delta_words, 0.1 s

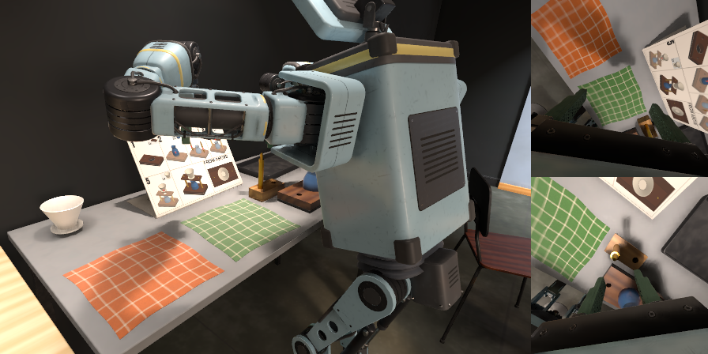R 25 311 1151, -1 100 0, -12 0 99, 50. L -213 225 892, 0 100 0, -17 0 99, 110. Base. Camera 531, 1 36 93, 100 -4 0

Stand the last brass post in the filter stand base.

R left 11 down 1 near 4 ccw 2 L right 1 tipaway 0 B500500500
